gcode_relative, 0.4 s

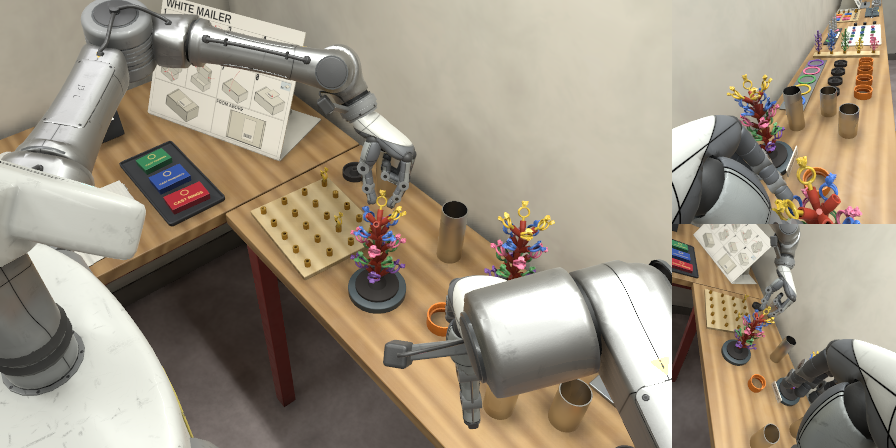R 388 -196 389, 0 0 -100, 71 70 0, 104, tips 9 -10 133, 25 112 135, 7 113 135, -11 113 131. L 623 177 216, -35 -20 -92, -59 81 5, 7, tips 16 -33 134, 17 -66 135, 7 -48 70, -11 -45 62. Base. Camera 69 -405 960, 43 56 -71, 77 -64 -3

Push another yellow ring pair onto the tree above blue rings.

T2 G91 G1 X0.0 Y0.0 Z0.0 A0.0 B0.0 C0.0 S9.9
T2 M100 (thumb) -0.2 4.8 0.7
T2 M100 (index) -0.1 -4.3 0.7
